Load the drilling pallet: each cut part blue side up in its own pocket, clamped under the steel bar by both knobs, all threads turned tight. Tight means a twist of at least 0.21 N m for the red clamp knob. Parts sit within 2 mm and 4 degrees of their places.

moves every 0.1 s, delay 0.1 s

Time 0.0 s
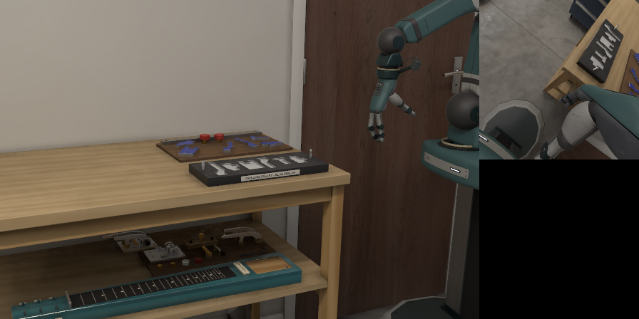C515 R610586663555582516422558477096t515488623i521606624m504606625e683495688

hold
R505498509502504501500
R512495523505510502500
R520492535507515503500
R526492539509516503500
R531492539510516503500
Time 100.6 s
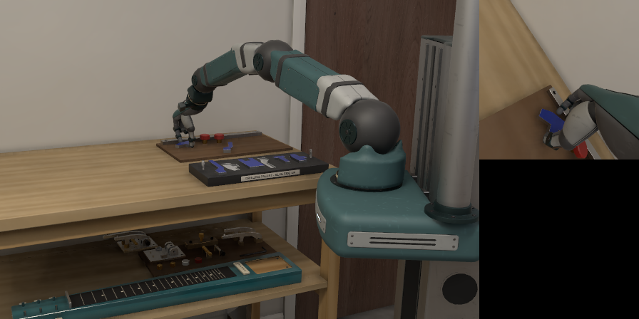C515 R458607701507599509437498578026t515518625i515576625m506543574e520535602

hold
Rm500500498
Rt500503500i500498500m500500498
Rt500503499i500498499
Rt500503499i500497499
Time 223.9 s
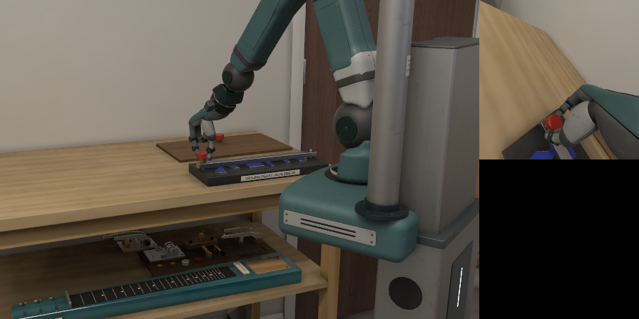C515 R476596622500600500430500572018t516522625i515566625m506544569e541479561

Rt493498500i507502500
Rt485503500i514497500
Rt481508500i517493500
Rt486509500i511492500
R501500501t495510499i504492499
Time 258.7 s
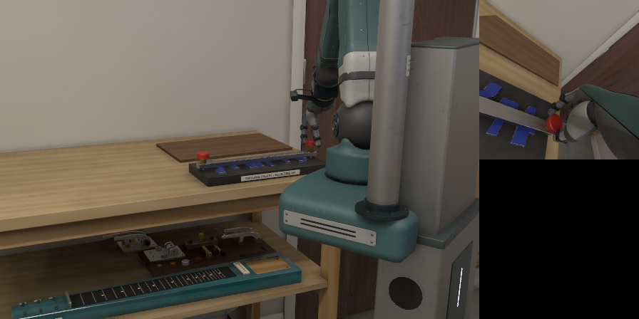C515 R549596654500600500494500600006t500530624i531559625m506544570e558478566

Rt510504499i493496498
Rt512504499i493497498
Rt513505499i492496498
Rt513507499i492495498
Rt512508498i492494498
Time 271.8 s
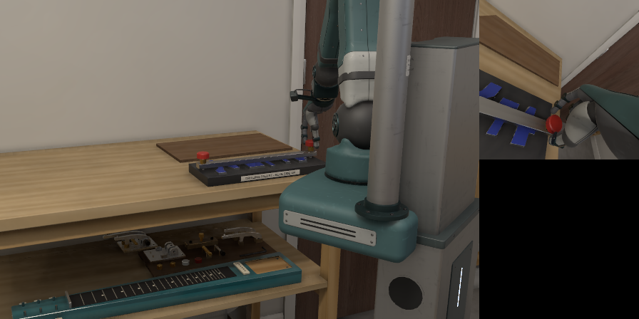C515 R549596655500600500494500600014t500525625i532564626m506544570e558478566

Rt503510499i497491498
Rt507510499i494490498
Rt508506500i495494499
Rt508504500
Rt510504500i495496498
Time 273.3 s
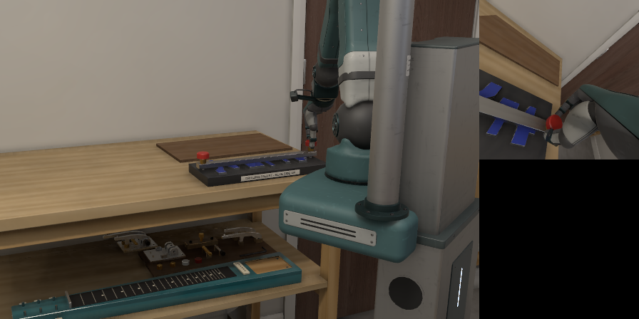C515 R549596655500600500494500600020t518521625i515568625m506544570e558478566

Rt487501500i511500500
R501500500t481505500i517495500
Rt483508500i515493500
Rt492509500i508492500
Rt501510500i500491499
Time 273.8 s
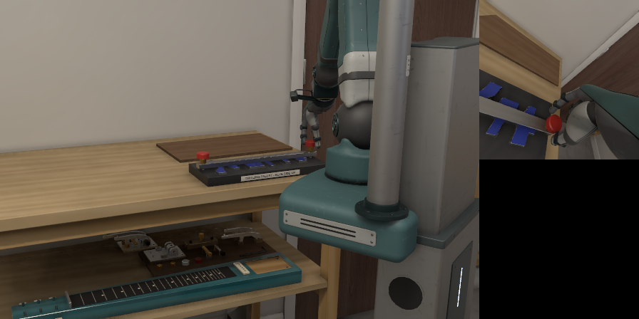C515 R550596655500600500494500600012t498527625i533563626m506544570e558478566

Rt507510499i495490498
Rt508507499i495492498
Rt508505499i495495498
Ri494496498
Rt510504499i494497498
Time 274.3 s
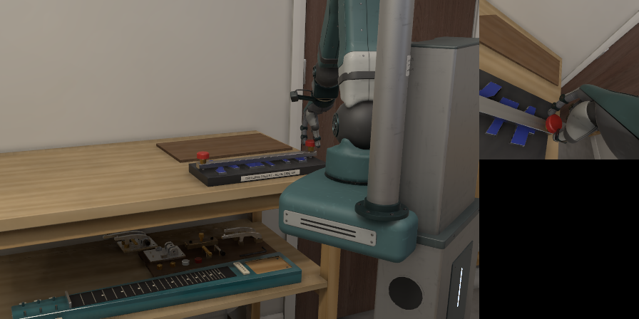C515 R550596655500600500494500600007t501529624i530559625m506544570e558478566

Rt511504499i493497498
Rt512504499i492496498
Rt513506499i492496498
Rt512507498i492494498
Rt511508498
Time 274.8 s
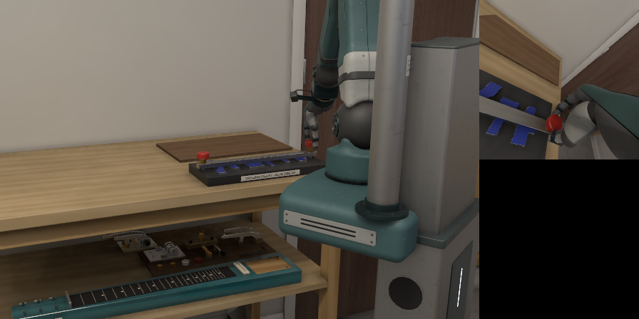C515 R550596655500600500494500600015t511524625i519564625m506544570e558478566

Rt507501500i496501500
R499499500t505498500i498503500
Rt504497500i499505500
R500500500t500497500i502504500
Rt491499500i508502500
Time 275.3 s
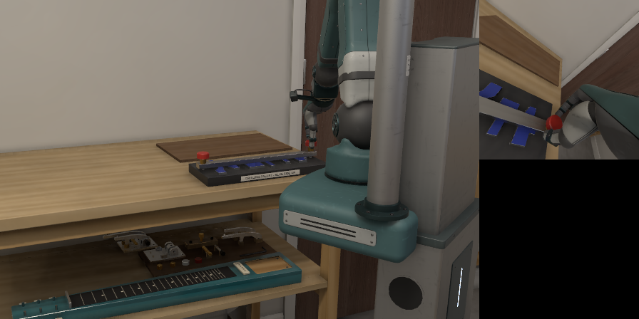C515 R549596655500600500494500600021t518521625i515569625m506544570e558478566

Rt483504500i515497500
Rt482508500i517493500
Rt488509500i511492500
Rt497509499i503491499
Rt504510499i496490498
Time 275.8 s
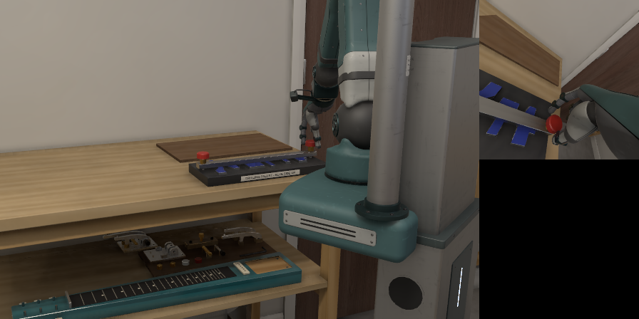C515 R549596655500600500494500600009t498528625i533562625m506544570e558478566

Rt507509499i494490498
Rt508506500i495494499
Rt508505500i495496499
Rt510504500i494496498
Rt511504499i493497498
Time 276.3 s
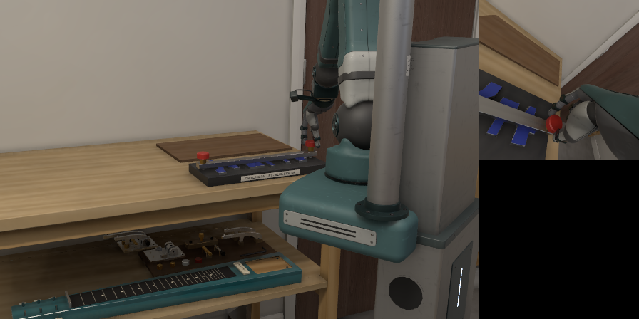C515 R549596654500600500494500600008t501528625i529560626m506544570e558478566

Rt512505499i492497498
Rt513506499i492496498
Rt513507498i492495498
Rt512508498i494494498
hold
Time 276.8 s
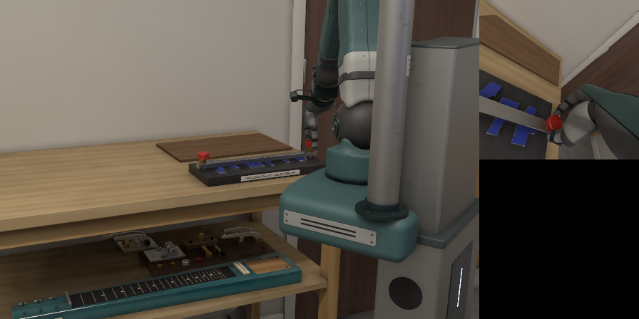C515 R549596655500600500494500600016t513523625i517565626m506544570e558478566

Rt505500500i497502500
Rt504497500i499505500
Rt502496500
Rt495498500i505503500
Rt486502500i512499500
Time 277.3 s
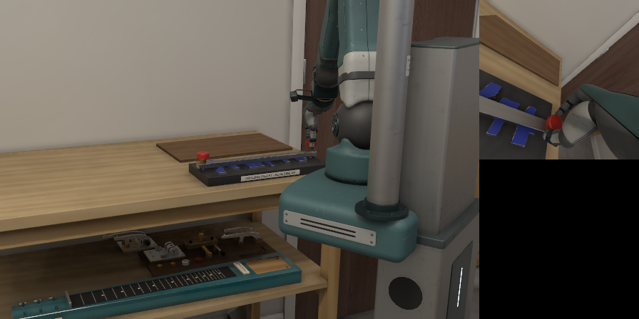C515 R549596655500600500494500600021t517520625i516569625m506544570e558478566

Rt481506500i517494500
Rt485509500i513492500
Rt494509499i507491499
Rt503510499i499491498
Rt507510499i495491498
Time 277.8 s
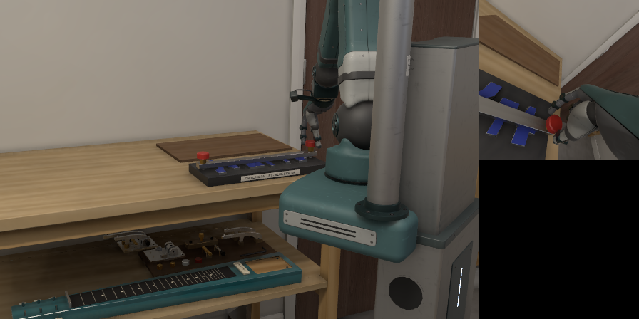C515 R549596654500600500494500600007t499530625i532559625m506544570e558478566

Rt508506500
Ri495495499
Rt509504499i495496498
Rt510504499i493496498
Rt512504499i493497498
Rt513505499i492496498
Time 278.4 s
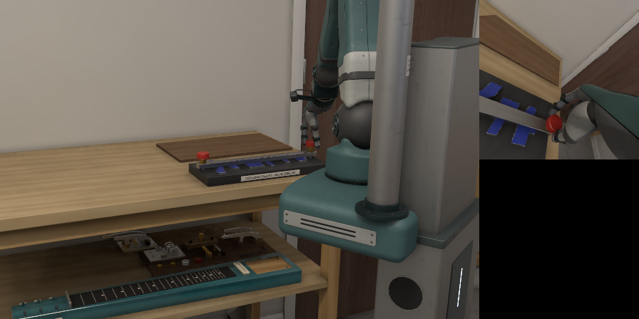C515 R549596655500600500494500600011t503527624i527561625m506544570e558478566

Rt513507498i492495498
Rt512508498i492494498
Rt511509498
Rt507501500i497501500
Rt504498500i498504500
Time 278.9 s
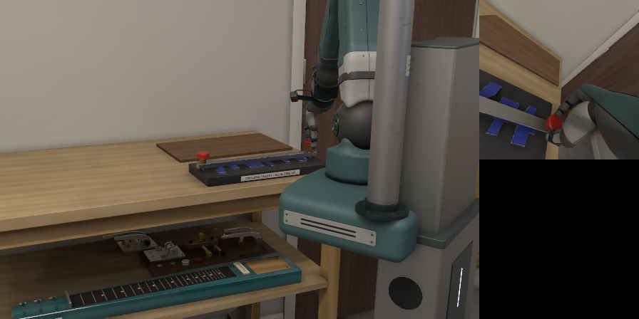C515 R549596655500600500494500600016t515523625i515565625m506544570e558478566

Rt503497500i499505500
Rt498497500i503504500
Rt489500500i510501500
Rt482504500i516496500
Rt482508500i515492500
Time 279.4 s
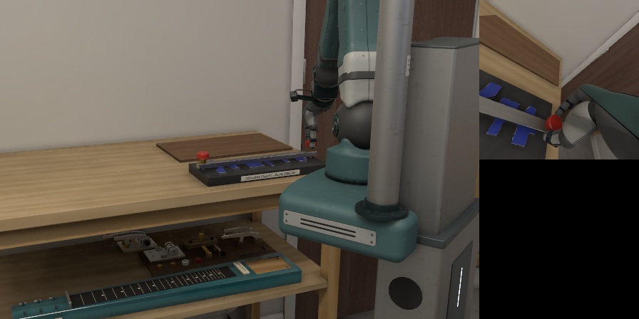C515 R549596655500600500494500600021t511520625i521569626m506544570e558478566

Rt490509500i509491500
Rt499510499i501491499
Rt506510499i496490498
Rt507509499i495491498
Rt508506500i496494499
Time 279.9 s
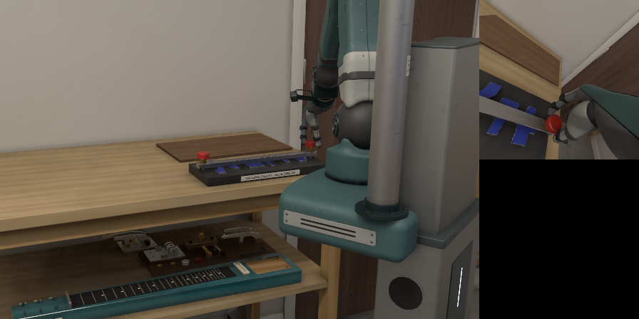C515 R549596654500600500494500600006t499530625i531558625m506544570e558478566

Rt508505499i495496498
Rt510504499i494497498
Rt511504499i492497498
Rt513504499i492497498
Rt513506499i491496498
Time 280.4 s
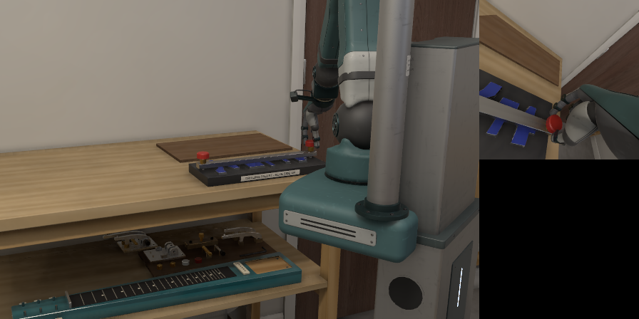C515 R549596655500600500494500600014t506525625i523563626m506544570e558478566

Rt513507499i492494498
Rt511509498i494493498
Rt509509498
Rt505499500i498502500
Rt504496500i499505500
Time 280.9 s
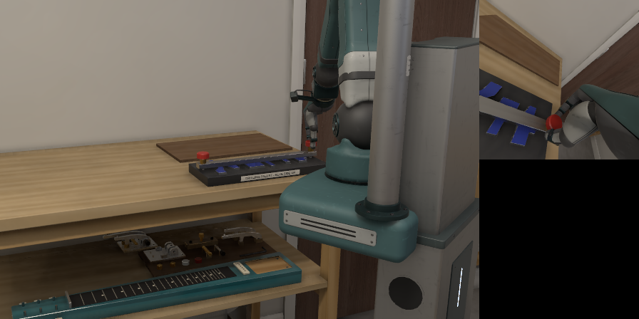C515 R550596654500600500494500600016t516523625i515565625m506544570e558478566

Rt501497500i500505500
Rt493499500i507502500
Rt485503500i514498500
Rt482507500i518493500
Rt487509499i512492499
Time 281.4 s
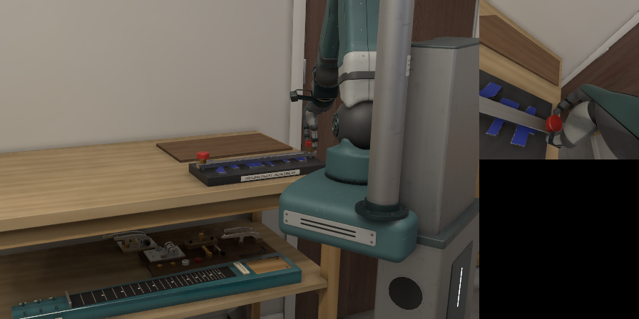C515 R549596655500600500494500600018t504522625i528567626m506544570e558478566

Rt495509499i504491499
Rt503510499i497491498
Rt507509499i495491498
Rt508506500
Ri495495499
Rt508504500i494496499
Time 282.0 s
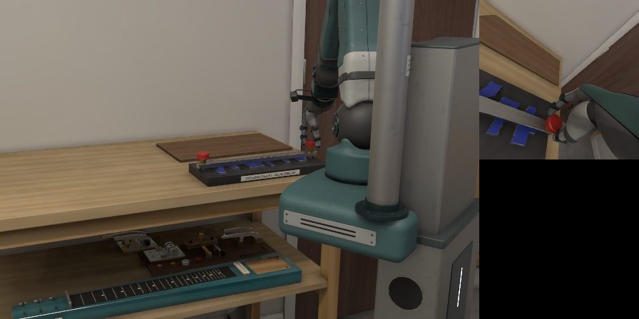C515 R550596654500600500494500600006t501530624i531558625m506544570e558478566

Rt510504499i493497498
Rt512504499i492497498
Rt513505499i492496498
R500500500t513507498i492495498
Rt512508498i493494498
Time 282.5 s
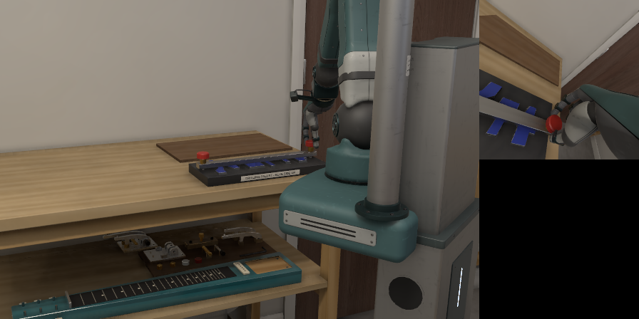C515 R549596655500600500494500600015t508524625i522564626m506544570e558478566

Rt511509498
Rt506500500i497501500
Rt504497500i498504500
Ri499505500
Rt497498500i504503500
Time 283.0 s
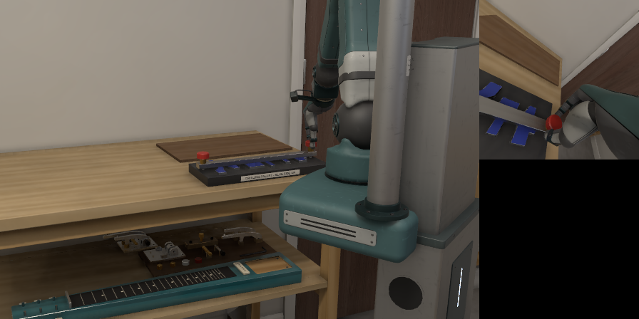C515 R549596654500600500494500600019t517521625i515567625m506544570e558478566

Rt488501500i512500500
Rt482505500i517495500
Rt483508500i515493500
R501500500t491509499i507492499
Rt501510499i500491499
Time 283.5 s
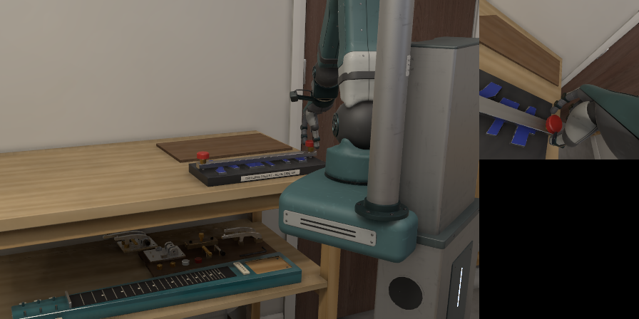C515 R549596655500600500494500600014t499525625i532564626m506544570e558478566

Rt507510499i495490498
Rt508506500i495492499
Ri495495499
Rt508504500i495495498
R499500500t510504500i494496498
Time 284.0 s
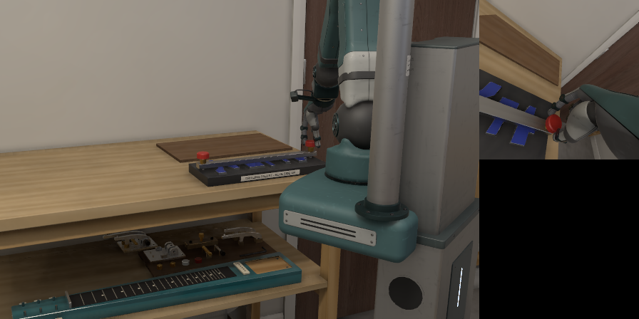C515 R550596654500600500494500600006t500530624i530559626m506544570e558478566

Rt512504499i493497498
Rt513504499i491497498
Rt514505499i491496498
Rt513507499i492494498
R500500500t512509498
